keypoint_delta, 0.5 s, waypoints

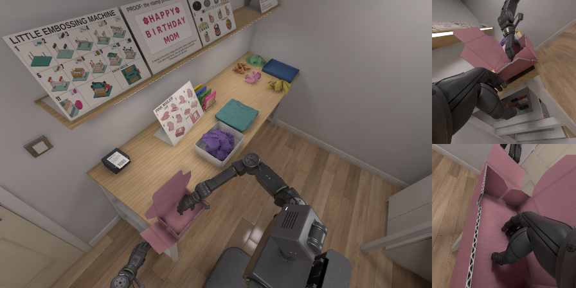R -33 1155 432, -1 100 0, -92 -1 -39, 47, tips 12 9 104, 17 70 105, 3 67 105, -10 69 102, -23 71 92. L -206 1119 206, 10 93 36, -25 37 -89, 46, tips 12 -10 104, 18 -69 105, 3 -69 105, -11 -69 102, -24 -71 92. Base. Camera 1169, 9 77 63, 99 -12 0

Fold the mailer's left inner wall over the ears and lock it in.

R501512500497499498506500502t501503500i501500500m500501501r500500500 L516495523500502497502497505t500500500i500499500m500500500r500500500 B500500500
